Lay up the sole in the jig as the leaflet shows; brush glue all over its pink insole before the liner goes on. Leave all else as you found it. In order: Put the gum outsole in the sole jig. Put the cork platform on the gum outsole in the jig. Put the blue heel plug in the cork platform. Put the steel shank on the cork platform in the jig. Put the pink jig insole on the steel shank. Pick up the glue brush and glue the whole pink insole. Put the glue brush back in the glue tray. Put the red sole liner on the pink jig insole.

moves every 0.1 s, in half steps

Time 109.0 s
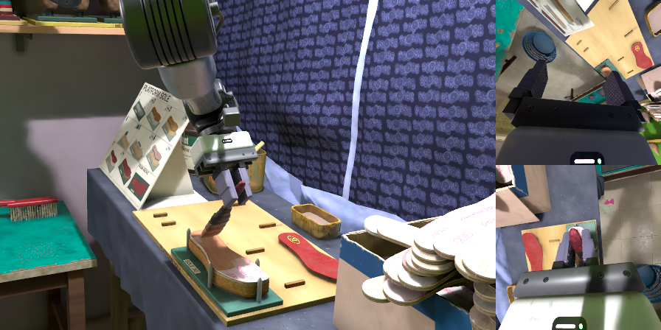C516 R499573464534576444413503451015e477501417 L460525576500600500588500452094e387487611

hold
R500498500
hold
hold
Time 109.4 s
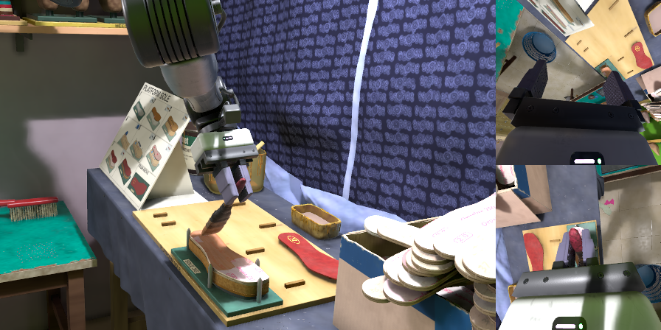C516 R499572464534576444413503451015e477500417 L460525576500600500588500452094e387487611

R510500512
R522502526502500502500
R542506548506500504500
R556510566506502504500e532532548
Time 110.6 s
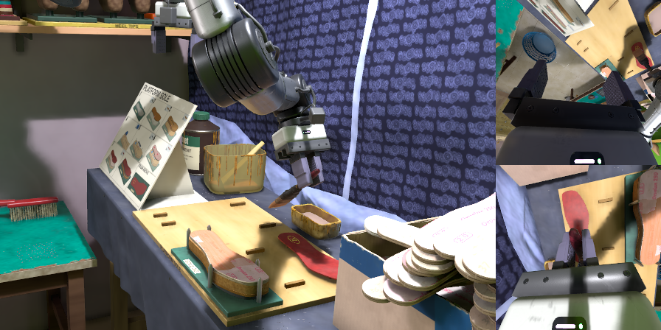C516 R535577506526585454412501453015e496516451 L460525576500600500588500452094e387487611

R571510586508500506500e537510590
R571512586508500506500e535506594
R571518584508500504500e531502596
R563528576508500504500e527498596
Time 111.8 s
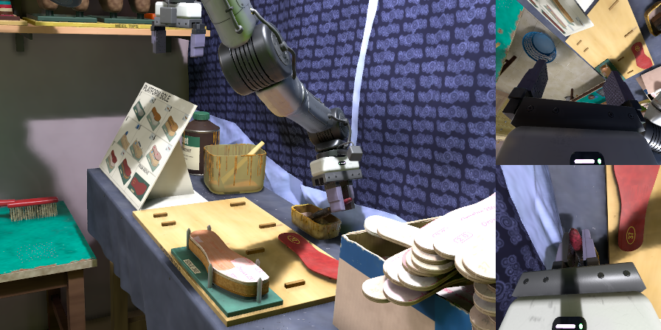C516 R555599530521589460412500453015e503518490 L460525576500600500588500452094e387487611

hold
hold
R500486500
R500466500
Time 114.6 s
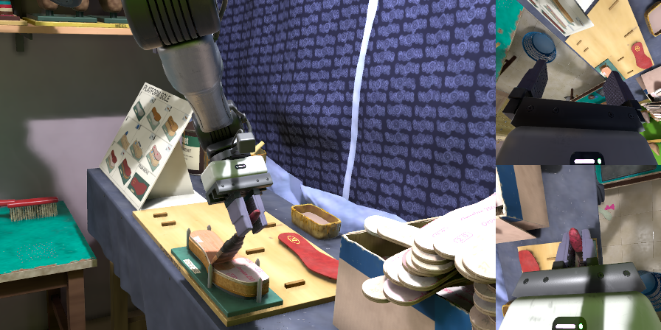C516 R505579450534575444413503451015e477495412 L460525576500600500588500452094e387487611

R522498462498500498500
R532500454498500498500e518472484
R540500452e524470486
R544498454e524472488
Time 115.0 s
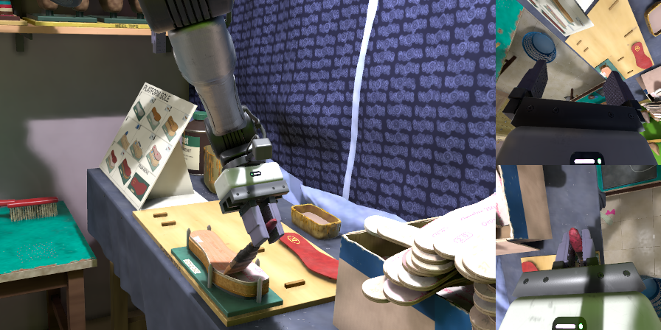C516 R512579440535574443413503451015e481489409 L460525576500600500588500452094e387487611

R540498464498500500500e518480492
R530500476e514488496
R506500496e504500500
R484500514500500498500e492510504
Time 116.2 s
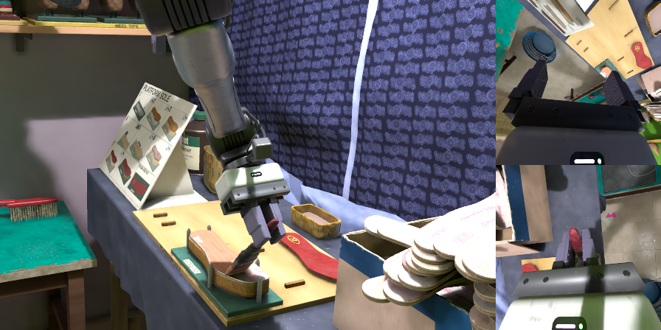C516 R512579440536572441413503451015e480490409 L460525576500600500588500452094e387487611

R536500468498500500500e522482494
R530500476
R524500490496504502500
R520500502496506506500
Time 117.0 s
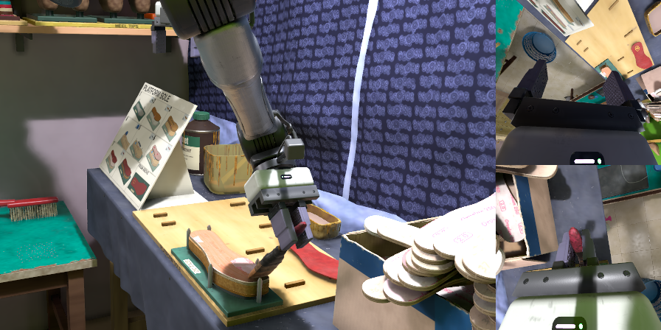C516 R521579438529571436410497457015e486491412 L460525576500600500588500452094e387487611

R478500536498500500500
R474500542e496524518
R478500540e498522518
R484500532e496518516
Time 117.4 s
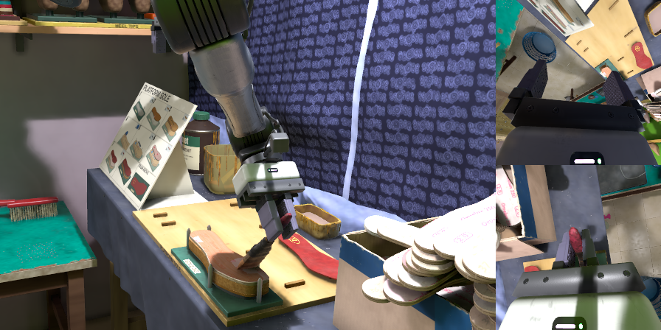C516 R516579447529570435410497456015e485495415 L460525576500600500588500452094e387487611

R496502506498500500500e498506506
R508500482e504492496
R520500462498500498500e508482486
R526498458
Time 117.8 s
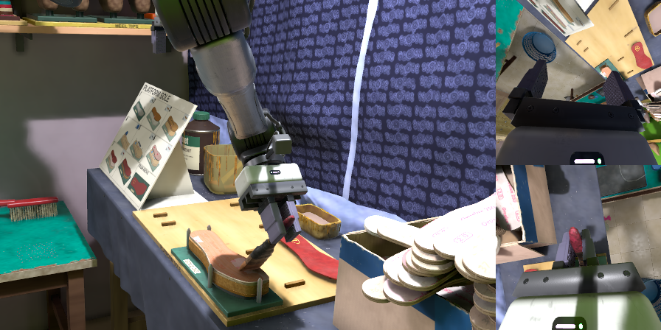C516 R518579443530569434410497456015e485494414 L460525576500600500588500452094e387487611

R524500460
R518498468
R510492482
R504484494
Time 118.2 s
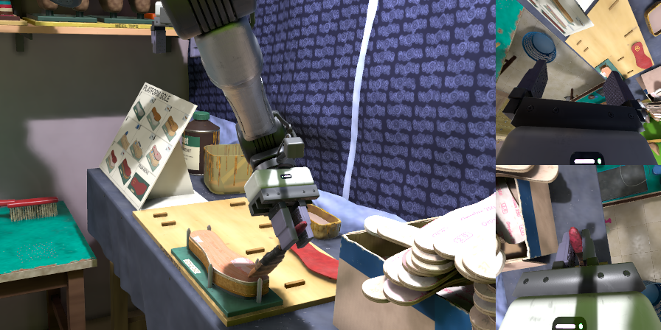C516 R522578437530569434410497456015e486491412 L460525576500600500588500452094e387487611

R500472500498500500500
R500466500
R500472500
R500482500e508486494
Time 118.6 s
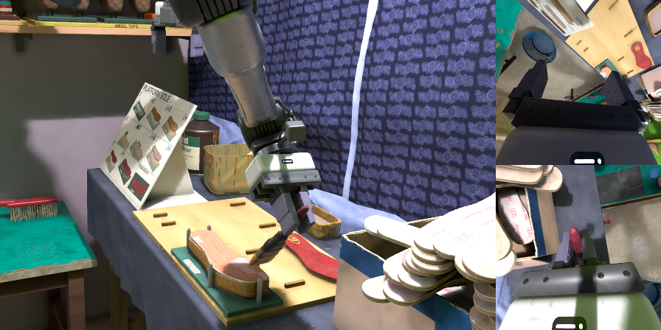C516 R522572437530569434410497456015e487487410 L460525576500600500588500452094e387487611

R500492500
hold
R500500500
hold
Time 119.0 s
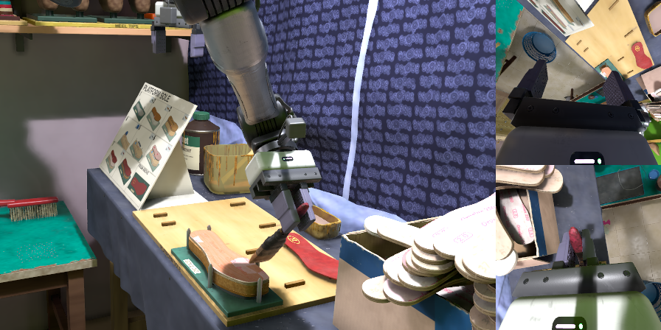C516 R522571437530569434410497456015e488486409 L460525576500600500588500452094e387487611

R500500504
R504502514502500500500
R510506530506500502500
R520512558510500504500
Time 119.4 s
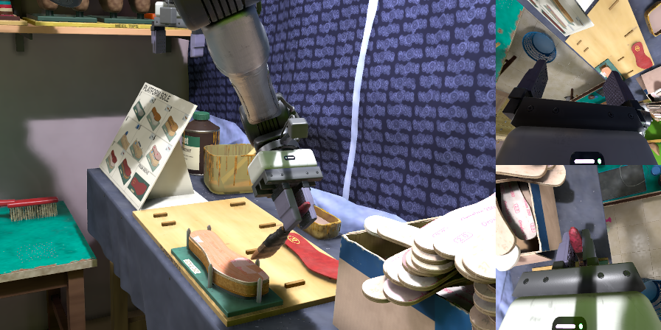C516 R523572441529571435410497456015e488488411 L460525576500600500588500452094e387487611

R529516582512502506500e522542542
R533520602514502506500e528550554
R537520608516500506500e528552562
R535522608516500506500e524552566
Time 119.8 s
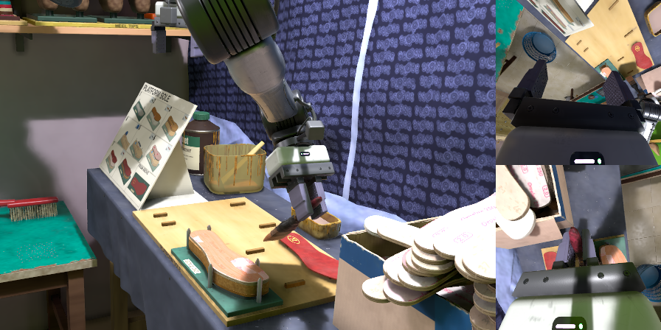C516 R529576459526577441410497457015e493498421 L460525576500600500588500452094e387487611

R535520608516502506500e522550570
R535520610516502506500e521546574
R537520610516500506500
R537522610518500506500
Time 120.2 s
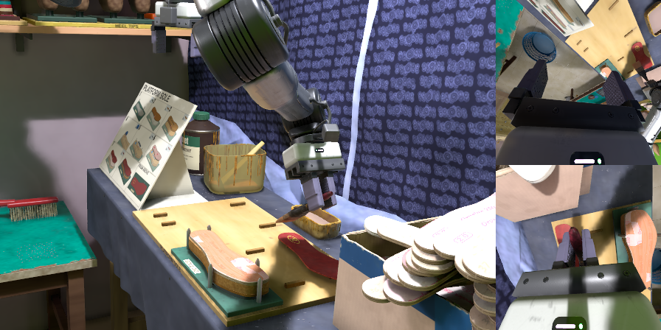C516 R537581485521585451410498457015e497507437 L460525576500600500588500452094e387487611

R535520608518500506500
R535520608516502506500
R535520608516502506500e521526590
R535520610516502506500e523520594
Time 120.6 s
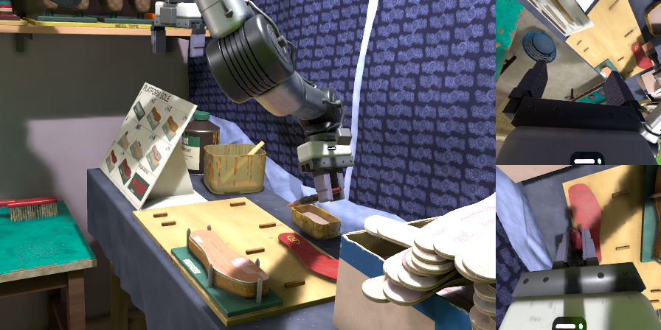C516 R545585507516590461409499459015e501515455 L460525576500600500588500452094e387487611

R535520608516500506500
R533530602516500504500
R529540590514500504500
R520558558510500502500
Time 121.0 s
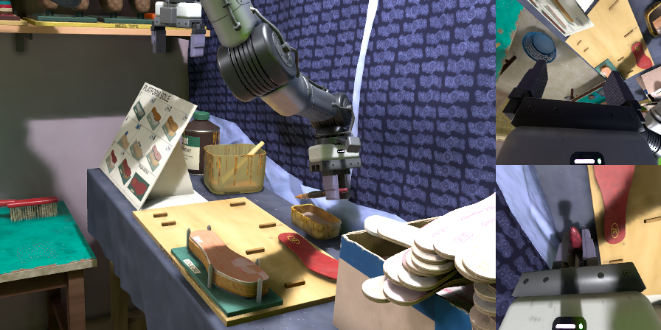C516 R552592527513594470409499459015e504518475 L460525576500600500588500452094e387487611

R510572528
R500572504502500500500
R498558500
R500538498
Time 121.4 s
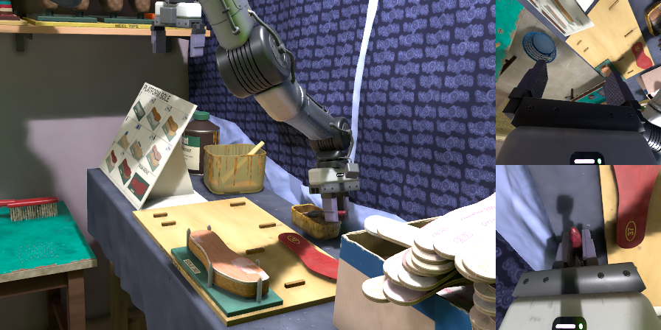C516 R552605529513595471409500459015e503518488 L460525576500600500588500452094e387487611

R500524498
R500512498
hold
hold
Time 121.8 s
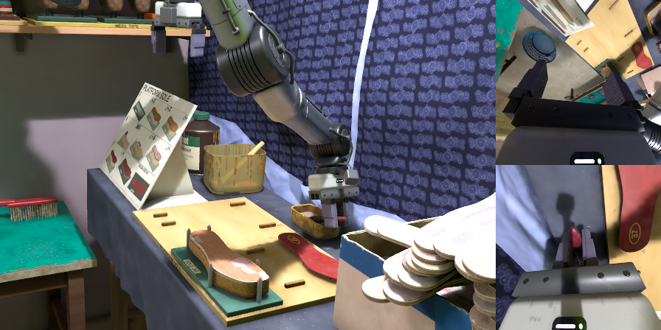C516 R552608529513595471409500459015e502518490 L460525576500600500588500452094e387487611

hold
R500488498
R500470498
R500446498e508498454
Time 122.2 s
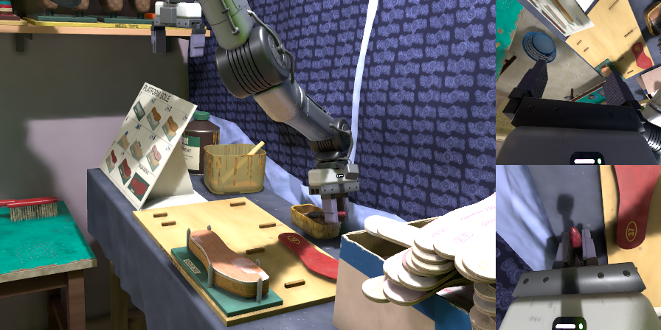C516 R552604529513595471409500459015e502519488 L460525576500600500588500452094e387487611

R496428494e510494442
R482424480496500498500
R464430460492498496500
R444452438488498494500
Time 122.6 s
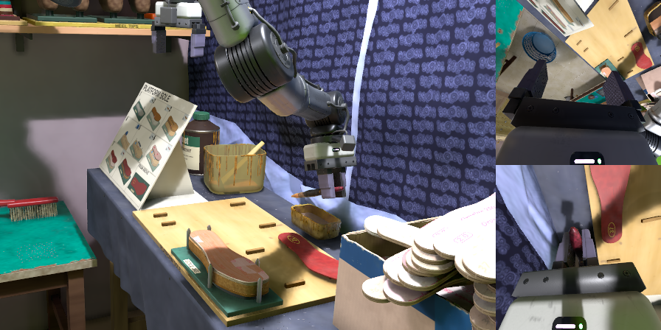C516 R547589524515594469409501458015e503518473 L460525576500600500588500452094e387486611

R433470424486498492500
R427480419484498492500e471496412
R425480417484498492500e473490416
R427480417484498492500
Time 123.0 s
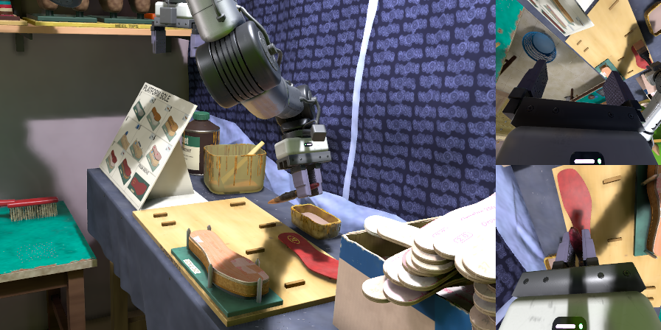C516 R532584507522589459410502456015e497517455 L460525576500600500588500452094e387487611

R427480417486496492500
R427482419486496492500
R429480422484498492500e470478432
R429480422484498492500e472476436
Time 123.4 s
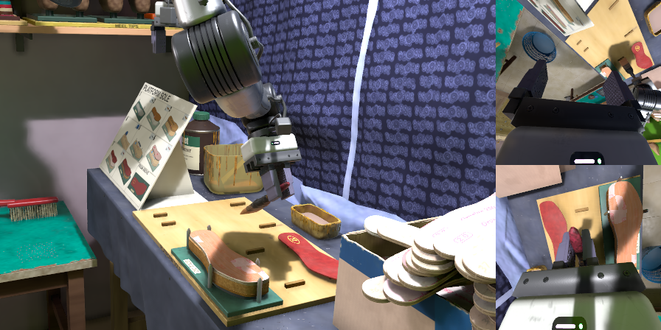C516 R517580491528583451411503454015e490513440 L460525576500600500588500452094e387487611

R429478422486496492500e470474438
R429480420486496492500e468472440
R433480424486498492500e454476446
R440486436488498492500e432488456
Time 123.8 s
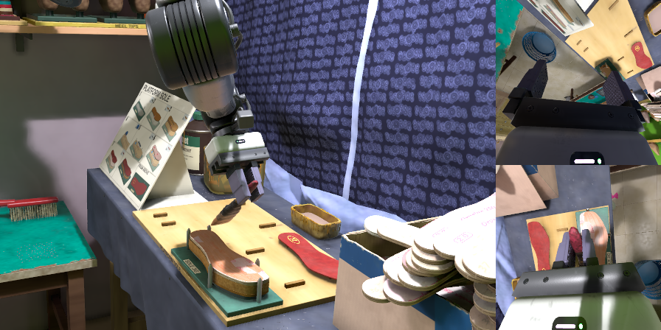C516 R503575475534576444413503451015e483508427 L460525576500600500588500452094e387487611

R450494448490498494500e420496465
R468514468492498496500e428506486
R486530484e444514504
R496532498e468514510
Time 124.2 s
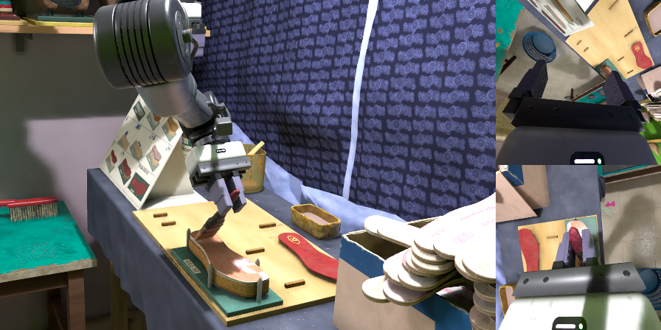C516 R497579469536572441413503450015e468508423 L460525576500600500588500452094e387487611

R498522502
R498508508498500498500
R492500518496500498500
R486498528496500498500e478518524
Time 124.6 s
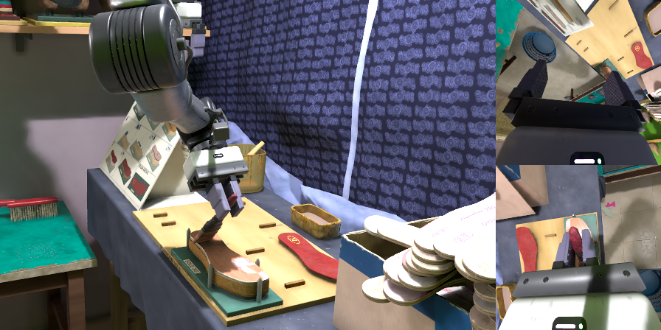C516 R496580471537571440413503450015e466511426 L460525576500600500588500452094e387487611

R484498530e464522528
R486500528e462520524
R490500520e470516520
R500500504498500498500e478506510
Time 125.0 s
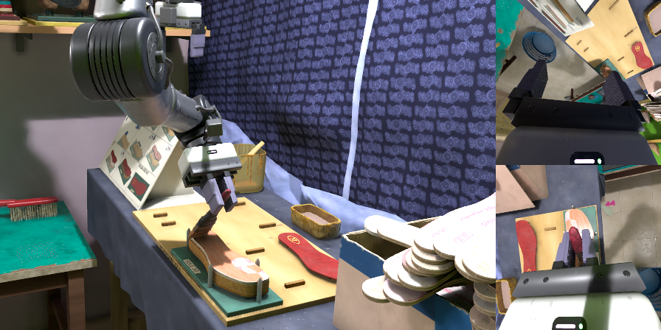C516 R494580476537571440413503450015e459515431 L460525576500600500588500452094e387487611

R506500486e484498498
R514500472
R516500468498500500500
R516498470
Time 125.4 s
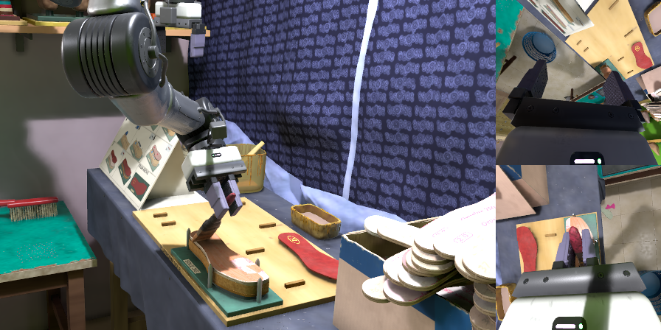C516 R496580471538569438413503451015e458513429 L460525576500600500588500452094e387487611

R512498478
R506488488
R504480492
R512476486498502500500
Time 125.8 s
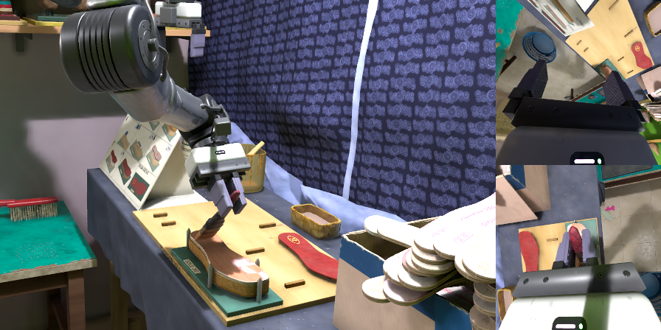C516 R498578468538569438413503451015e458511426 L460525576500600500588500452094e387487611

R526480472498504502500
R542488456498506504500e524480476
R552496444496506506500e530478474
R550500448496506506500e528480480
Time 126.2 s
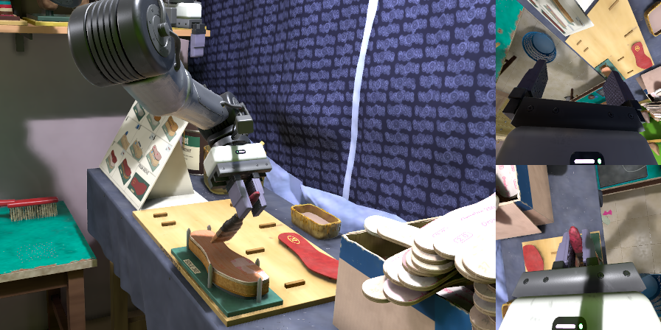C516 R507576459533569435411499454015e462508422 L460525576500600500588500452094e387487611

R540500458498506504500e520484484
R526500470500504504500
R516500480500502502500
R506500492
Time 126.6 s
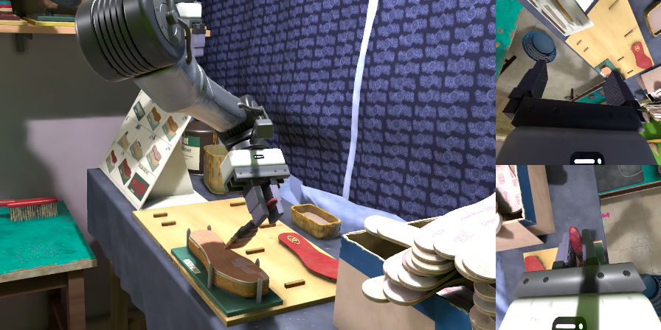C516 R512576453530569434410497456015e465505419 L460525576500600500588500452094e387487611

hold
hold
hold
R500512500
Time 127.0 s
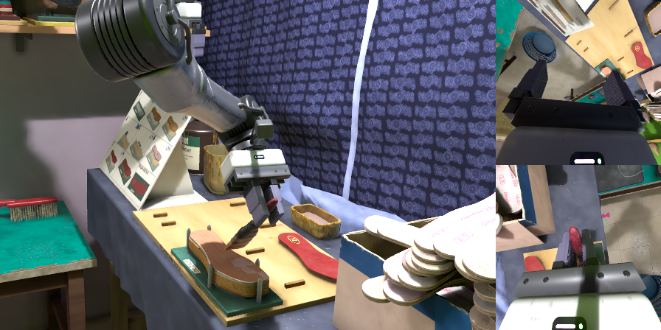C516 R512576453530569434410497456015e465505419 L460525576500600500588500452094e387487611

R500524500
R500526500
R500518500
R506508492498500500500
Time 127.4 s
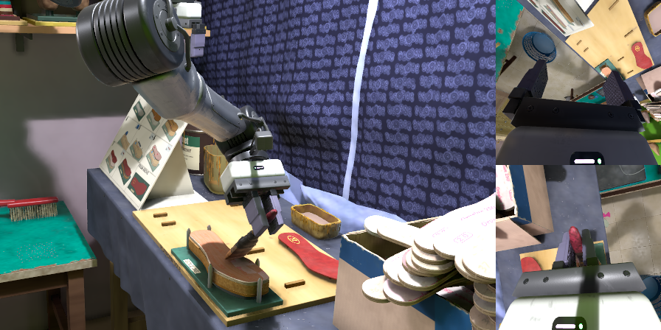C516 R512580453530569434410497456015e465507421 L460525576500600500588500452094e387487611

R512502484496500498500
R520498472496500498500
R522498466e514484486
R524498458498500500500e516482482
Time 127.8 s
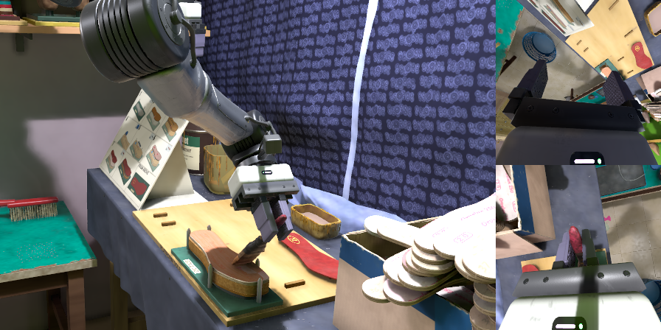C516 R516580447530567433410497457015e467505419 L460525576500600500588500452094e387487611

R526500458e514482482
R524500458498500500500e510484484
R522500462e510484486
R520500468498500498500
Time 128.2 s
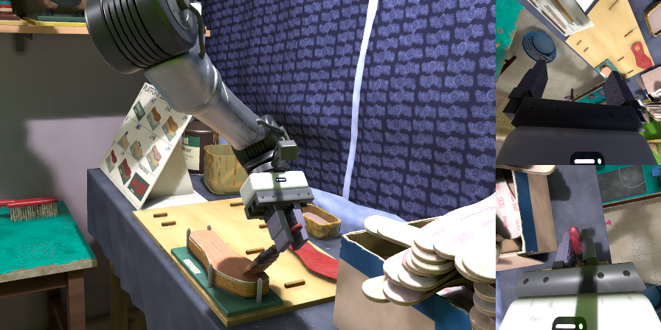C516 R521580439531567432410497456015e469502416 L460525576500600500588500452094e387487611

R514500478
R502500494
R492500512
R484500528498500500500
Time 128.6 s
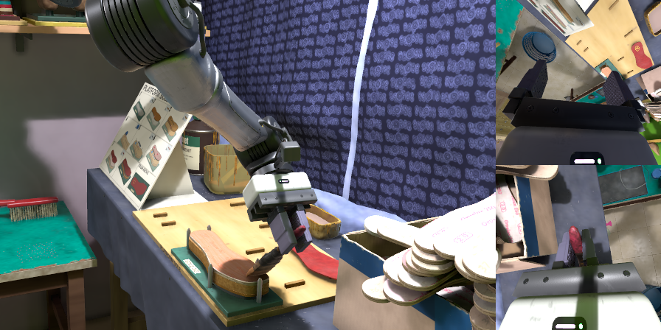C516 R521580438531566432410497456015e469501416 L460525576500600500588500452094e387487611

R480500536498500498500
R476500542
R476500544
R476500542498500500500e496516518
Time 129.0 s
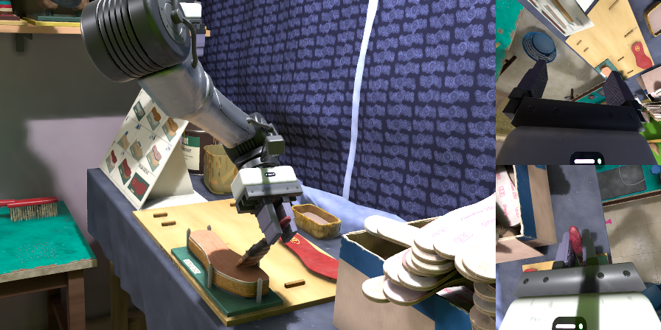C516 R516580447532565431410498457015e467505419 L460525576500600500588500452094e387487611

R478500536
R480500530498498498500
R482500522
R488500510500496496500
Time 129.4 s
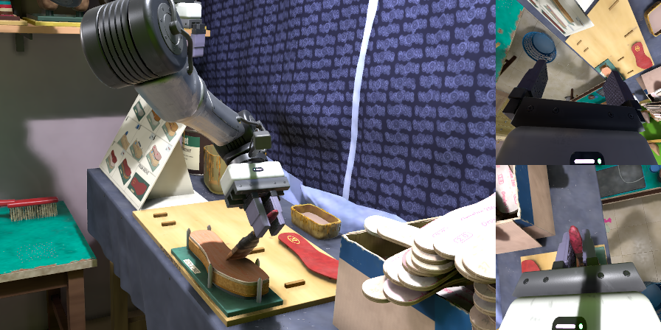C516 R512580453533564431410498456015e466508422 L460525576500600500588500452094e387487611

R494500500502492494500
R502500488
R512500478500498498500
R522500468498500498500
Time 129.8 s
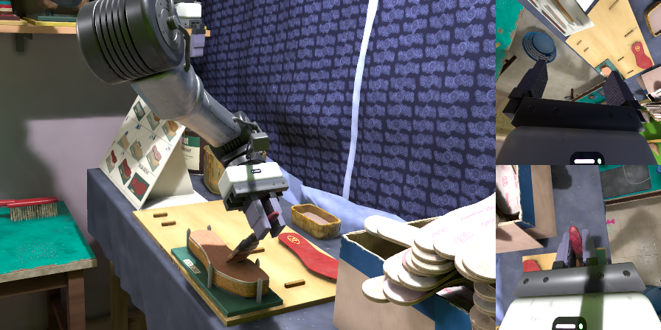C516 R513580451537564433412501453015e465506420 L460525576500600500588500452094e387487611

R526500460
R524500456e516480480
R526498458498500498500
R522498464
